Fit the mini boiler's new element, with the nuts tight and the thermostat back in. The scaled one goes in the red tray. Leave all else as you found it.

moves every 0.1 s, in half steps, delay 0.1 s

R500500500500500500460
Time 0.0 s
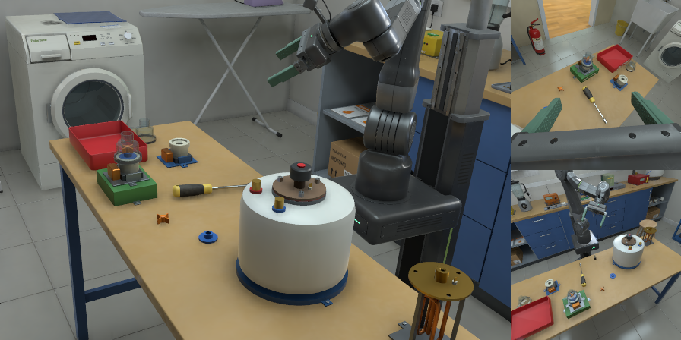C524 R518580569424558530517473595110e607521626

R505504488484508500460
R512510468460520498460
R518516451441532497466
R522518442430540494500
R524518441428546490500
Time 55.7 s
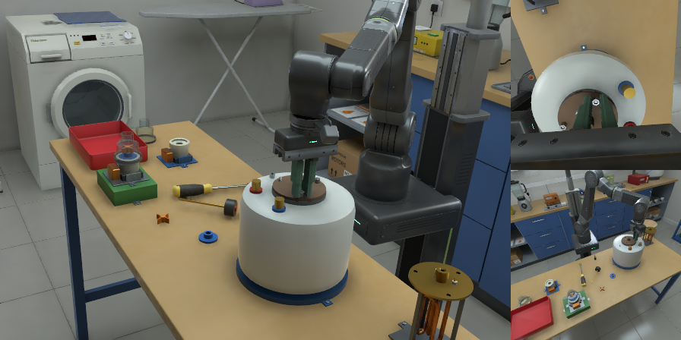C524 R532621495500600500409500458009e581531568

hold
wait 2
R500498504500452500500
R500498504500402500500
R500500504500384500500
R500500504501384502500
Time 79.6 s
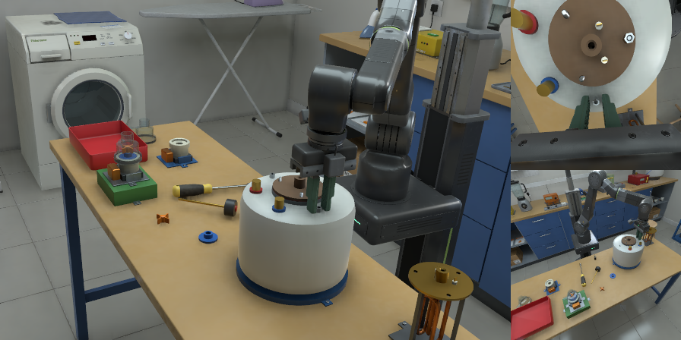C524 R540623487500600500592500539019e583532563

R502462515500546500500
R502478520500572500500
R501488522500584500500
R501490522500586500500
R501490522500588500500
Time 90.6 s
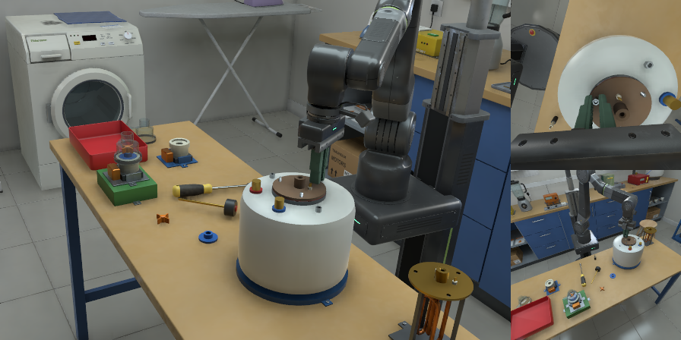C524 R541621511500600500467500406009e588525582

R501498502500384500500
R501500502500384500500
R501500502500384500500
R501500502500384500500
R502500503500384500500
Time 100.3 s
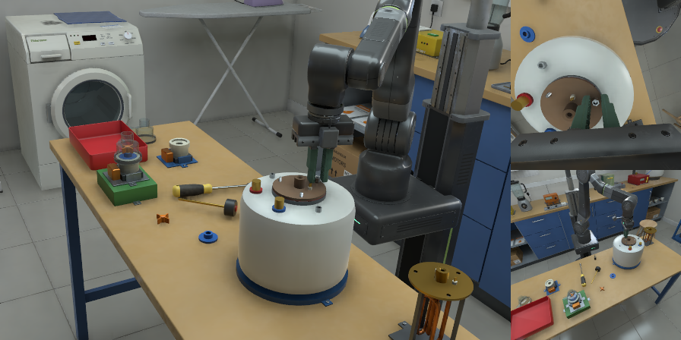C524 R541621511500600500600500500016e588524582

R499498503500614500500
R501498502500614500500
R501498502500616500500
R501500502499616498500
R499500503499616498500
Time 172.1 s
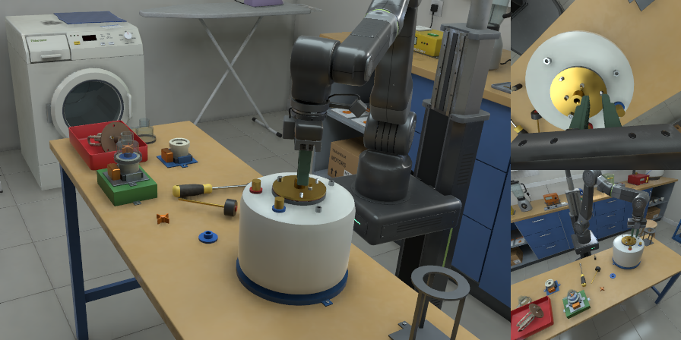C524 R534615496500600500512500401019e583530570

R523508471500410500500
R523508471500414500500
R519506478500428500500
R514506485499446498500
R508504493499470498500
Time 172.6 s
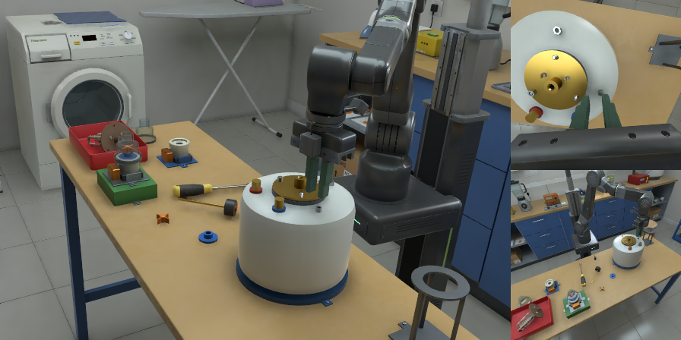C524 R539617488500600500577500436019e584532565

R502500499
hold
hold
R499514503
R499530503
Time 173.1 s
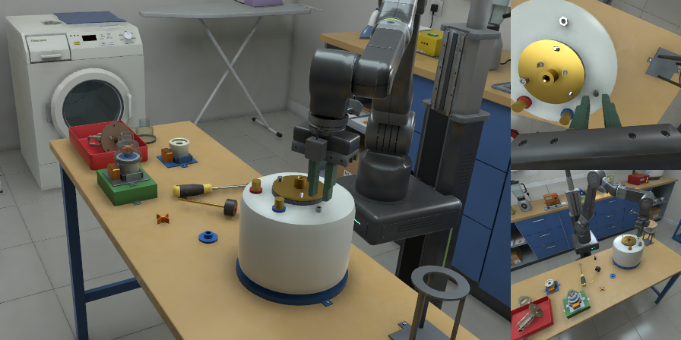C524 R540619487500600500582500443019e583532564

R501532502
R502524503
R500514504
hold
R501498502
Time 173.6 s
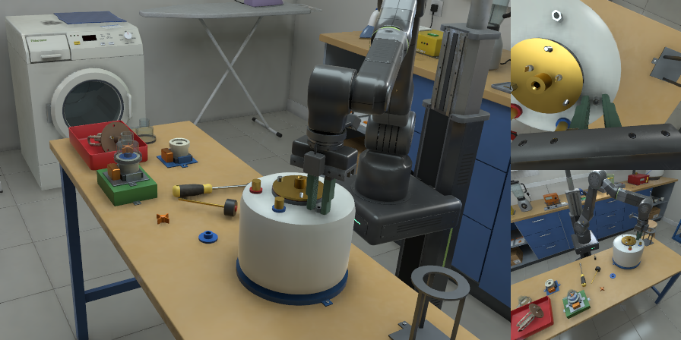C524 R540625487500600500582500443019e583533562

R501498502500500500481
hold
hold
hold
hold
hold
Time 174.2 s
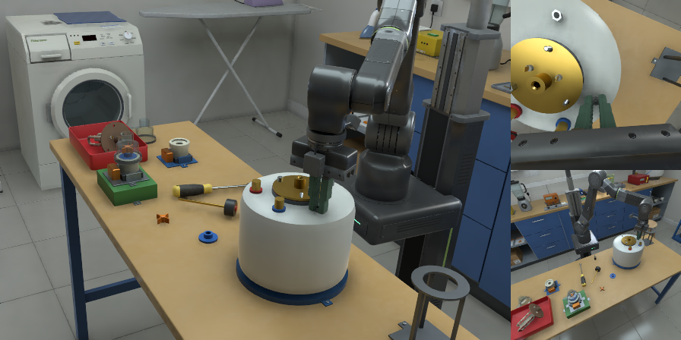C524 R540625487500600500582500443009e583533562

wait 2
R501486502500476500500
R501474502500450500500
R500466504498426501500
R497466506498410501500
R491476512500404500500
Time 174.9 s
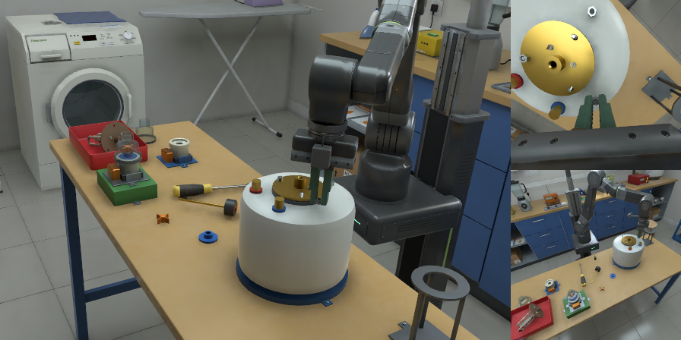C524 R539619488500600500600500491009e583532565

R487488514501402502500
R486494517501400502500
R486496520500398500500
R485498518500400500500
R485498518500400500500
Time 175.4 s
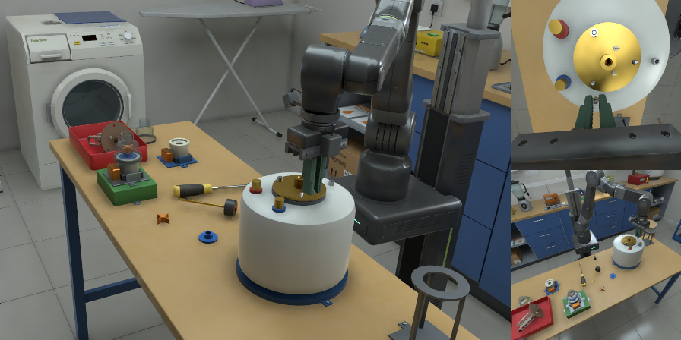C524 R535617492500600500566500575009e582531567

R485498518500400500500
R486498520500400500500
R490500515500402500500
R494502510498408501500
R496504505498424501500
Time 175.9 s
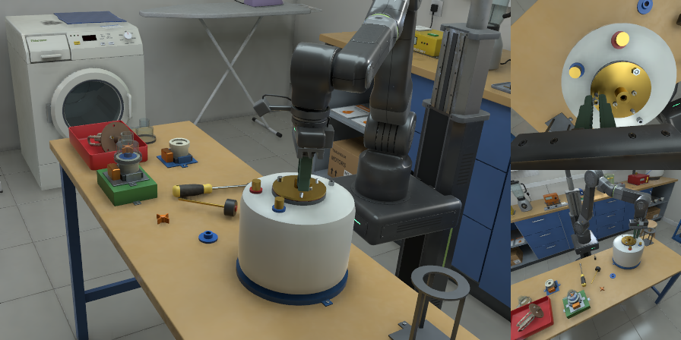C524 R532617495500600500481500598009e581530568

R497504504500444500500
R499502503500470500500
hold
R502498503
R502498503500500500500
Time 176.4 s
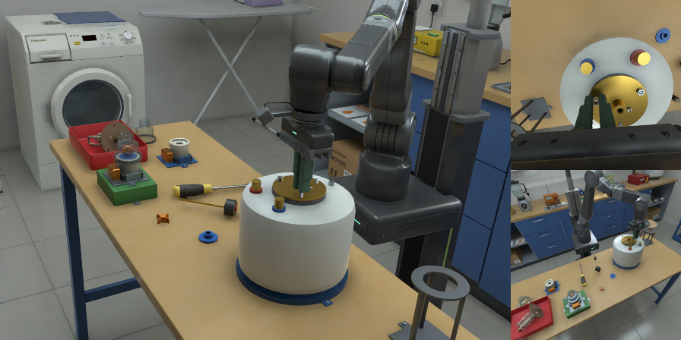C524 R532618495500600500456500590009e581530568

hold
R501504502
R503510501
R504510503
R502508503
hold
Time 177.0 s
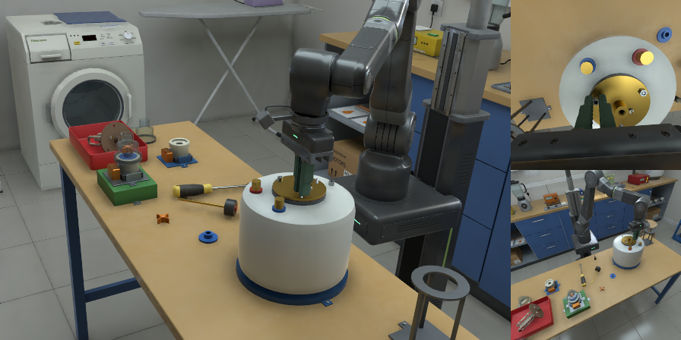C524 R532620495500600500456500590009e581531568

hold
R501502502500544500500
R501502502500590500500
R501502502499606498500
R501502502499608498500
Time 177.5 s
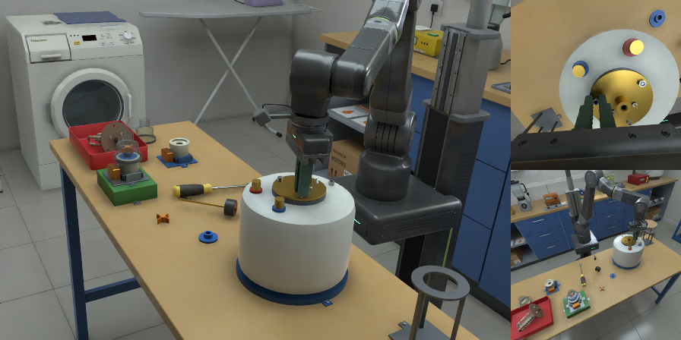C524 R532620495500600500496500600009e581531568

R502502503500608500500
R502502503500608500500
R502502503500608500500
R502502503500610500500
R502502503499610498500
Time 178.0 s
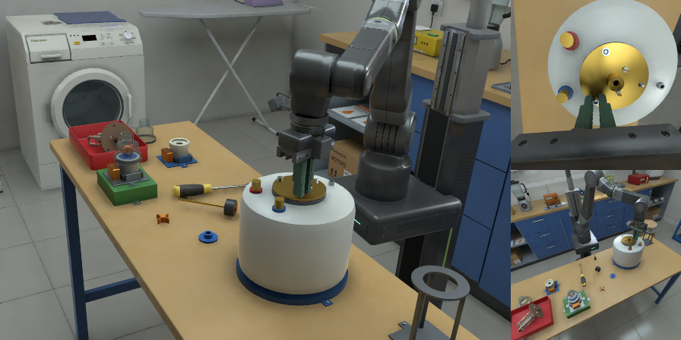C524 R532620495500600500582500557009e581531568

R502502503499608498500
R502502503500608500500
R502502503502608499500
R502502503501608497500
R502500503499610498500
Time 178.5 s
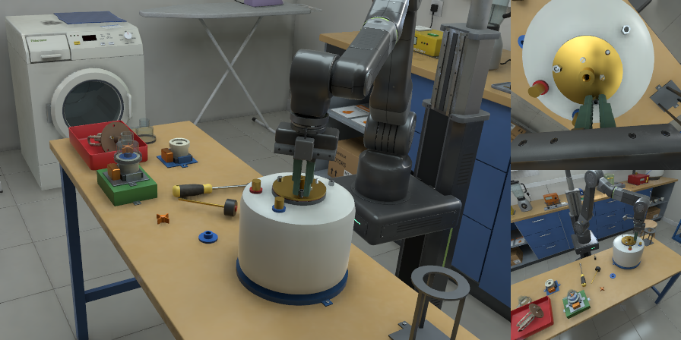C524 R532620495500600500592500461009e581531567

R502500503500610500500
R502500503500608500500
R502500503500608500500
R502500503500608500500
R502500503500608500500
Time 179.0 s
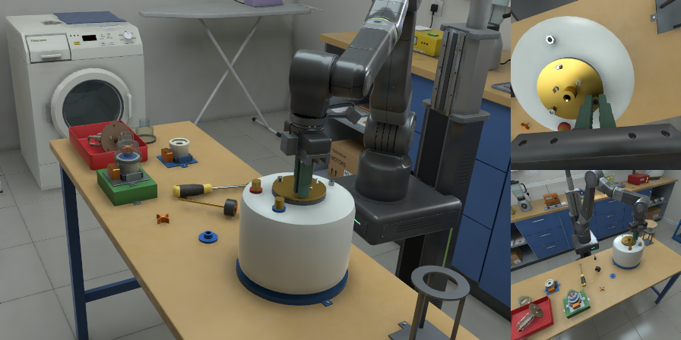C524 R532620495500600500515500401009e581531567

R502500503500610500500
R502500503500610500500
R502500503500608500500
R502500503500608500500
R502500503500600500510
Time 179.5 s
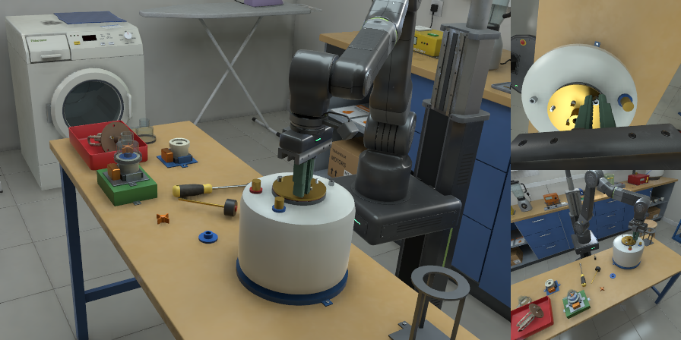C524 R532620495500600500424500435009e581531567

R502500503500562500507
R501500502500524500500
hold
hold
hold
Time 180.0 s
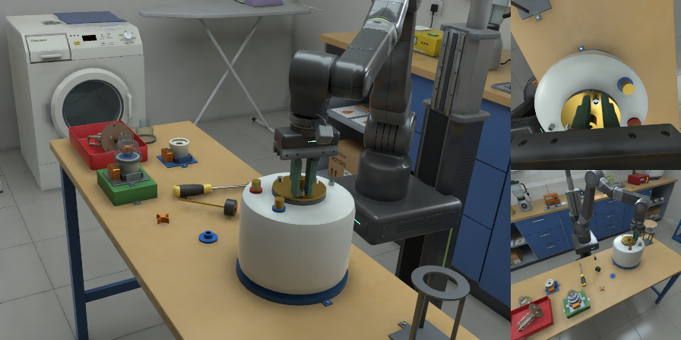C524 R532621495500600501405500469016e581531567

hold
hold
R502498503498450501500
R502498503498402501500
R499498503500386500500
R499498503500386500500
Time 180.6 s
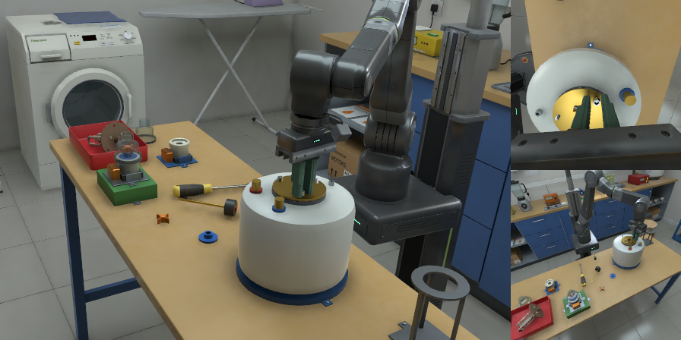C524 R532621495500600500437500422016e581531568

R501498502500384500500
R501498502500384500500
R501498502500384500500
R500498504500384500500
R500498504500384500500
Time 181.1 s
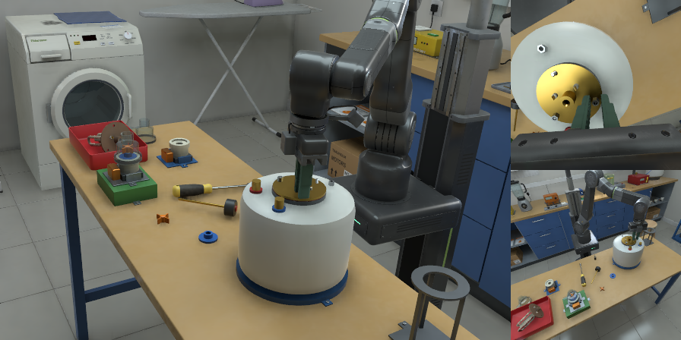C524 R532621495500600500540500409016e581531568

R501498502500384500500
R501498502500384500500
R501498502500384500500
R499498503500384500500
R499498503500384500500
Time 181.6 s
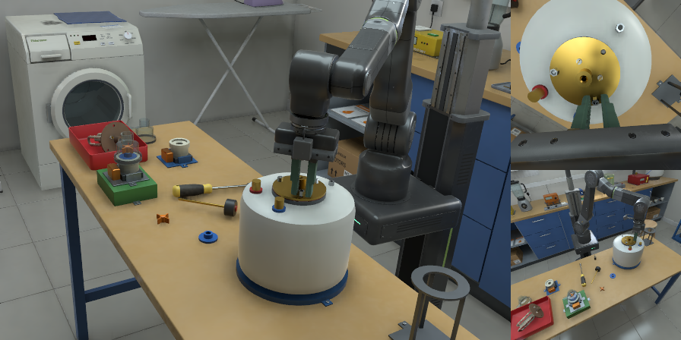C524 R532620495500600500600500494016e581531567

R502498503500384500500
R502498503500384500500
R501498502500386500500
R499498503498386501500
R499500503498384501500
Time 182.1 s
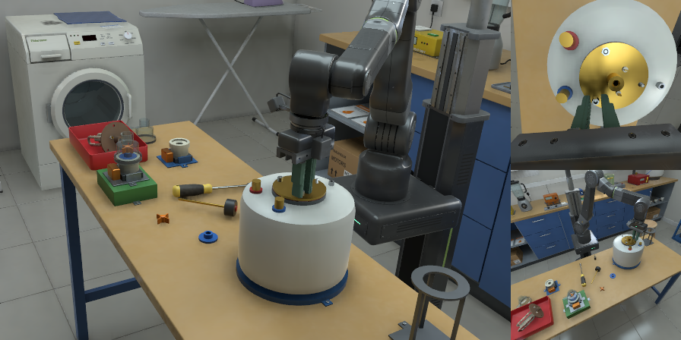C524 R532620495500600500552500585016e581531567

R500498504500384500500
R501498502500384500500
R501498502500384500500
R501498502500384500500
R501498502500392500484
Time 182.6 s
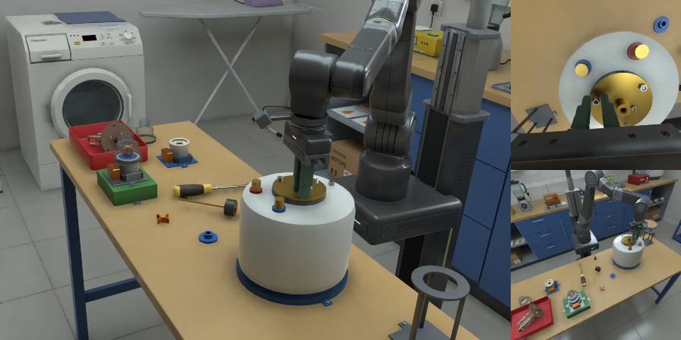C524 R532620495500600500448500585016e581531567

R502498503498432501500
hold
hold
R501498502500500500500
hold
hold
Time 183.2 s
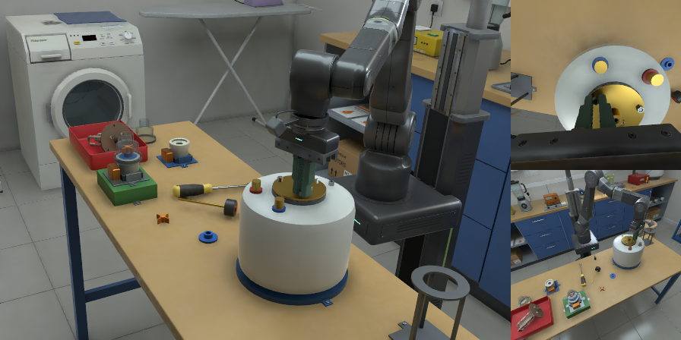C524 R532620495500600500425500566009e581531568

hold
R501498502500548500500
R501498502500598500500
R501498502500614500500
R501498502500614500500
R499498503500616500500
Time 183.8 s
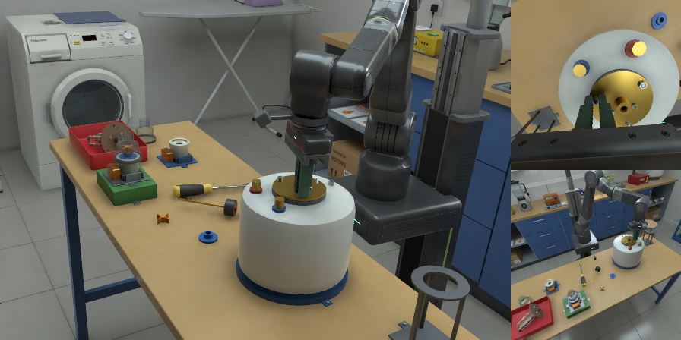C524 R532621495500600500494500600009e581531567

R499498503500616500500
R499498503500616500500
R500498504500616500500
R500498504500616500500
R500498504500616500500
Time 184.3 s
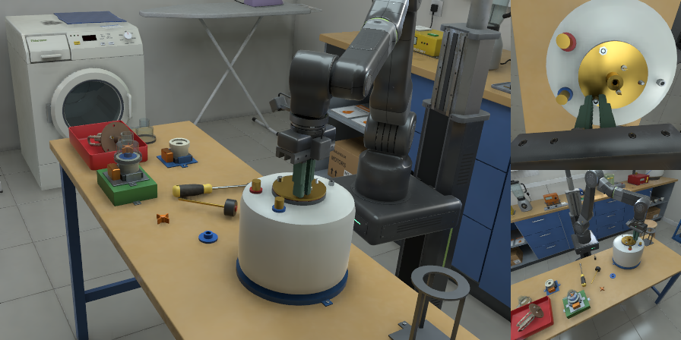C524 R532621495500600500586500551009e581531567

R500498504500616500500
R502498503500616500500
R502498503500616500500
R502498503500616500500
R502498503500616500500
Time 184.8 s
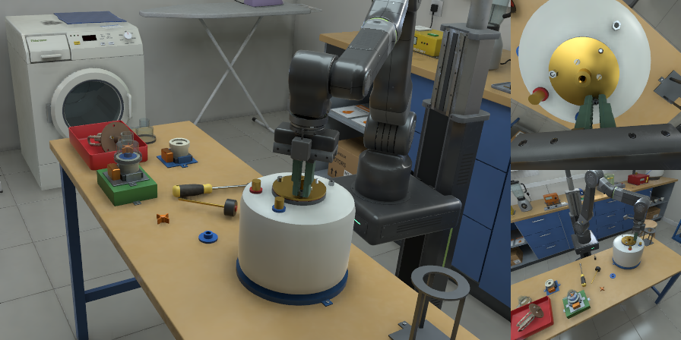C524 R532621495500600500585500447009e581531567

R502498503500614500500
R502498503500614500500
R502498503500616500500
R502498503500616500500
R502498503500616500500
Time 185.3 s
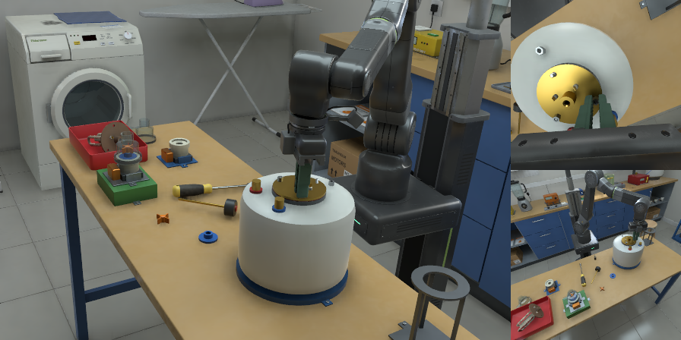C524 R532621495500600500493500400009e581531567

R502496503500616500500
R504496503500616500500
R504496503500616500500
R503496501498608501510
R501496502498568501507
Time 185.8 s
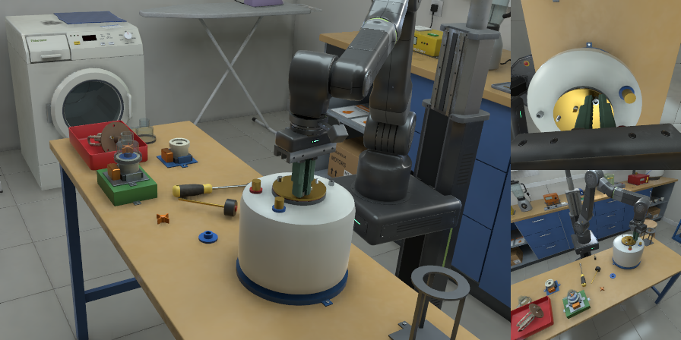C524 R532621495500600500409500458009e581531567

hold
R501498502
R501498502500500500500
hold
hold
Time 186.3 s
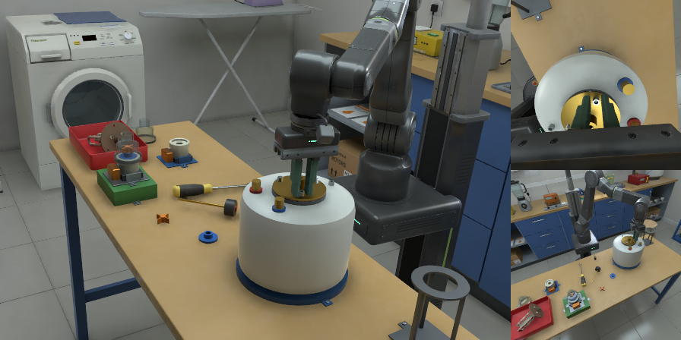C524 R532620495500600500405500468016e581531567

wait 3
R500500504500452500500
R500500504500404500500
R501498502499386498500
R501498502499384498500
R501498502500384500500
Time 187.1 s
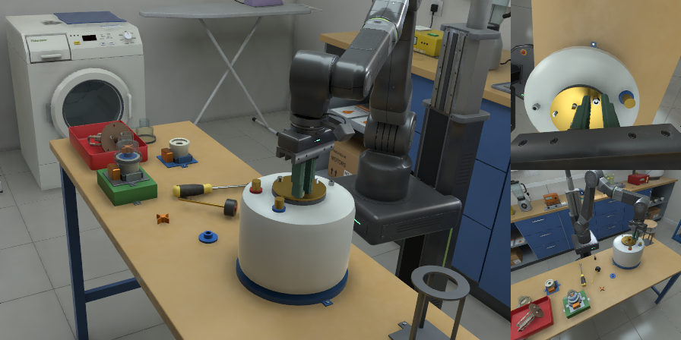C524 R532621495500600500446500416016e581531567

R502498503500384500500
R502498503500384500500
R499498503500384500500
R499498503500384500500
R499498503500384500500
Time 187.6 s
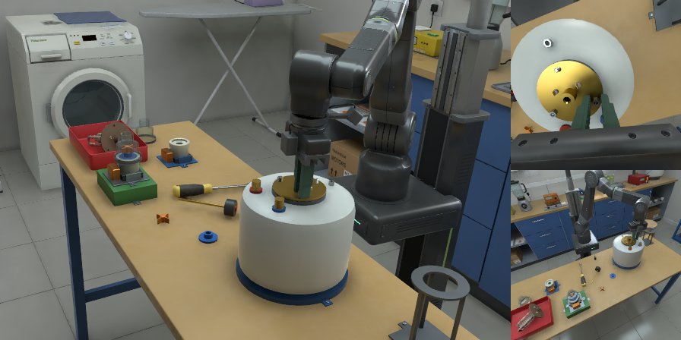C524 R532620495500600500550500413016e581531567

R502498503500384500500
R501498502500384500500
R501500502500384500500
R499500503500384500500
R500498504500384500500
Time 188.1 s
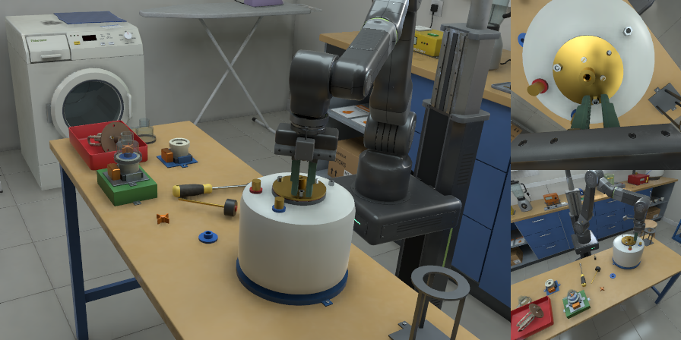C524 R532621495500600500600500505016e581531567

R502498503499384498500
R501498502499386498500
R499498503498386501500
R499498503498384501500
R501498502500384500500
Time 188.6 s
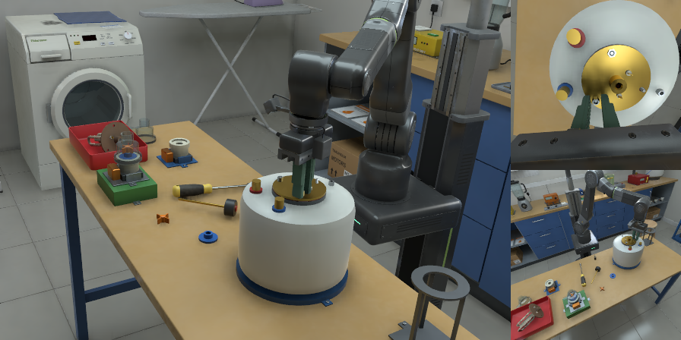C524 R532621495500600500542500591016e581531568

R501498502500384500500
R502500503500384500500
R502498503498384501500
R501498502498392501484
R499498503500432500500
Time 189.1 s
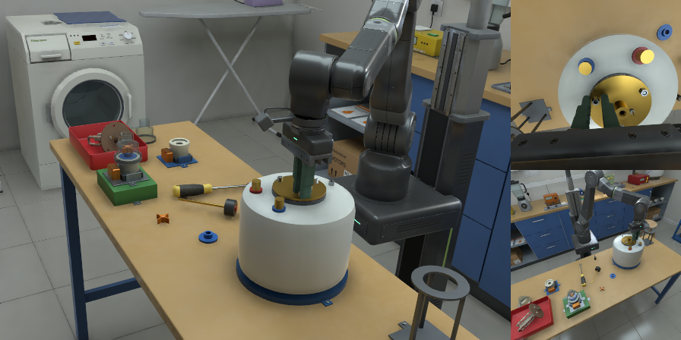C524 R532621495500600500440500580016e581531568

R499498503500476500500
hold
hold
hold
hold
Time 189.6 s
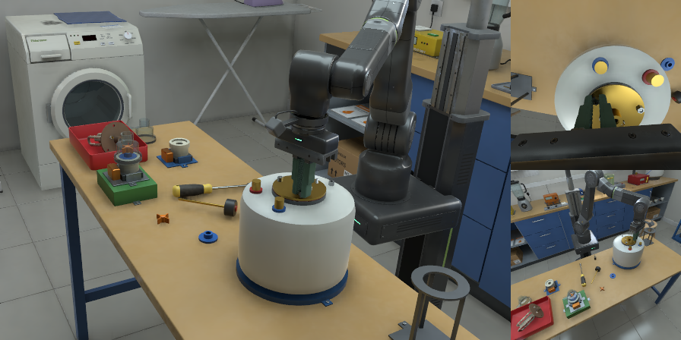C524 R532621495500600500425500566009e581531567

hold
hold
hold
R501498502500548500500
R501498502500596500500
R501498502500614500500
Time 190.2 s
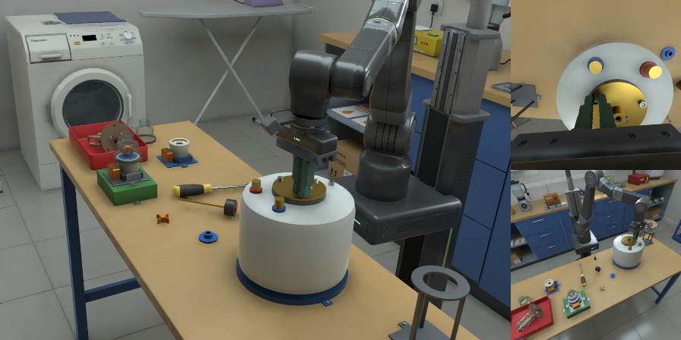C524 R532621495500600500453500588009e581531567

R501498502500616500500
R502498503500616500500
R502498503500616500500
R502498503500616500500
R502498503500616500500
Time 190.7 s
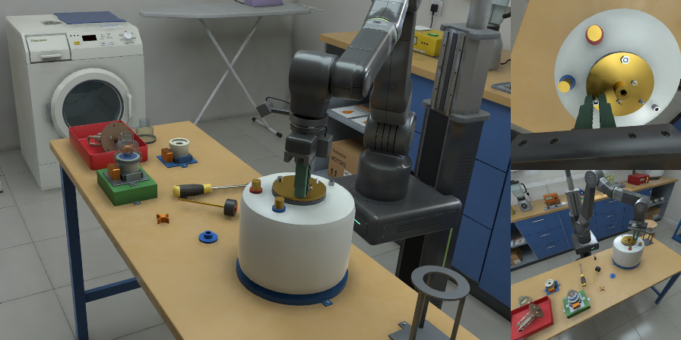C524 R532621495500600500556500583009e581531567

R502498503500616500500
R502498503500616500500
R502498503500616500500
R502498503500616500500
R502498503500616500500
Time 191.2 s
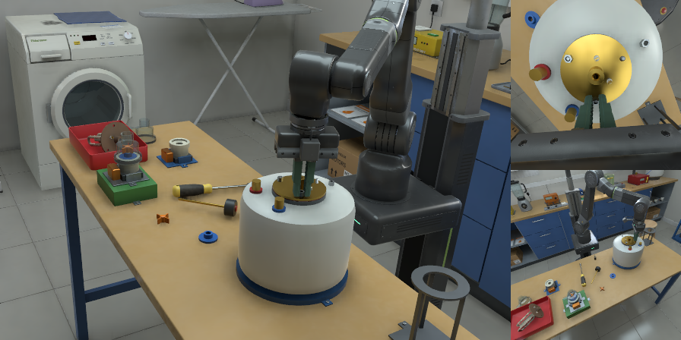C524 R532621495500600500599500488009e581531567

R502498503500614500500
R502498503500614500500
R502498503500616500500
R502498503500616500500
R502498503500616500500
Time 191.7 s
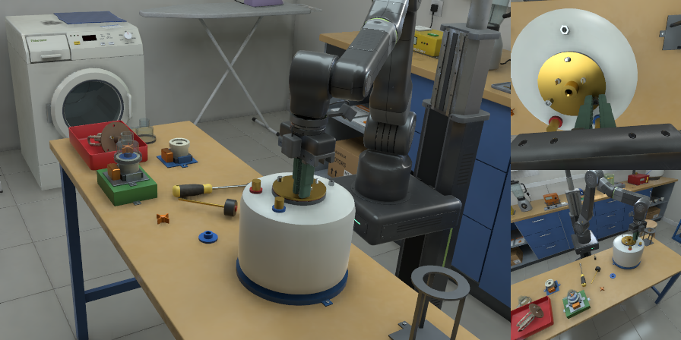C524 R532621495500600500536501407009e581531567

R502498503500616500500
R502498503498616501500
R502498503498616501500
R502498503499616498500
R502498503499616498500
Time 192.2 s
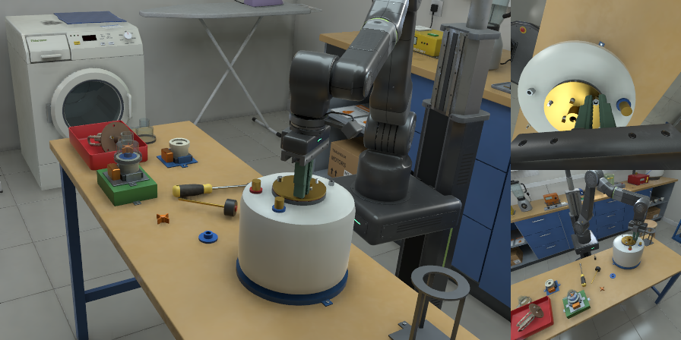C524 R532621495500600500434500425009e581531567

R502498503500608500510
R502498503500568500507
hold
hold
hold
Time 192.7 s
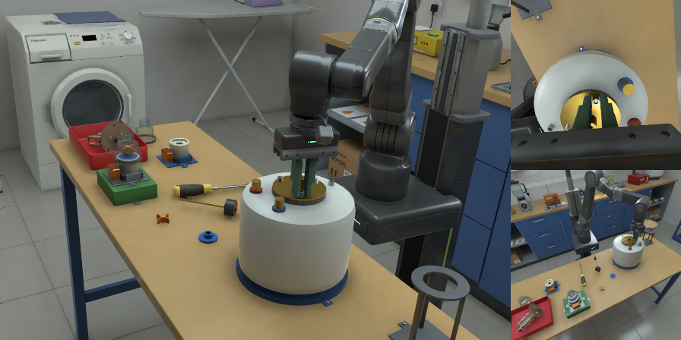C524 R532621495500600500405500468016e581531567

hold
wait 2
R501498502500452500500
R501498502500404500500
R499498503500386500500
R499498503500384500500
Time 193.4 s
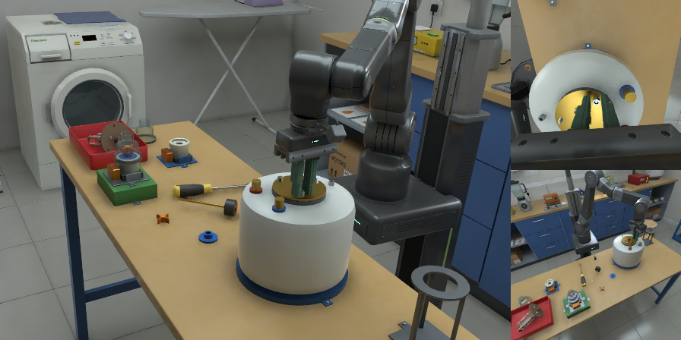C524 R532621495500600500429500429016e581531567

R501498502500384500500
R501498502500384500500
R499498503500384500500
R500500504500384500500
R502500503499384498500
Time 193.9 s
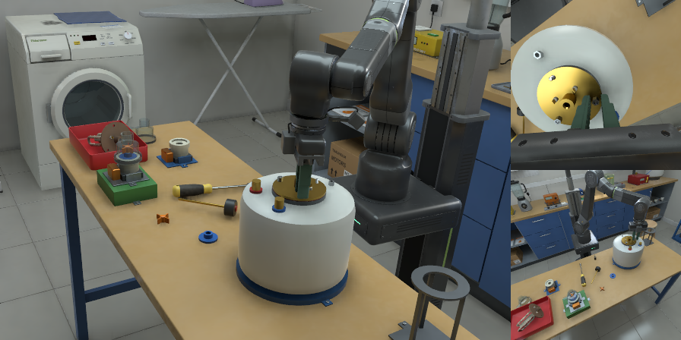C524 R532621495500600500530500405016e581531567

R501498502499384498500
R499498503500386500500
R501498502498386501500
R501498502498384501500
R500498504500384500500
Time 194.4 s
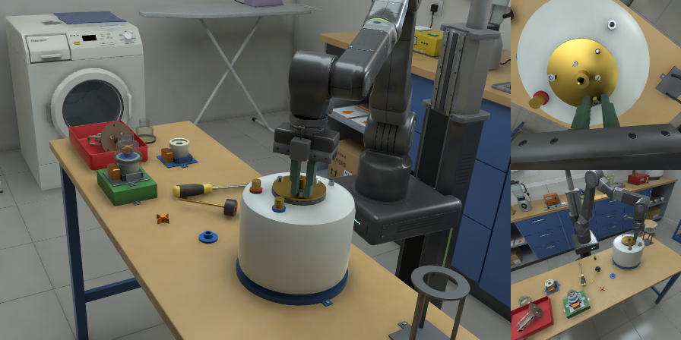C524 R532621495500600500598500482016e581531568

R500498504500384500500
R501498502500384500500
R501498502500384500500
R501498502500384500500
R501498502498384501500
